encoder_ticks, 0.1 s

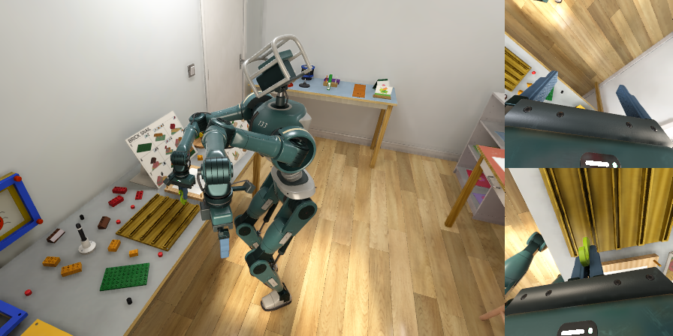R joints 76 13 -91 83 -103 84 14, 469 -4 82, 1 0 -100, 83 -56 1, 5. L joints 113 1 85 79 68 99 97, 390 546 363, 0 0 -100, 0 100 0, 110. Torso joints 389. Base. Camera 470 1082 932, -24 -80 -55, -96 27 3
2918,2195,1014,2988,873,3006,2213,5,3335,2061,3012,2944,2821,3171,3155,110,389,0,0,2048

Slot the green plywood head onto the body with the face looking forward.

2949,2232,1037,3036,902,3045,2245,0,3336,2060,3012,2945,2821,3171,3155,110,389,0,0,2048
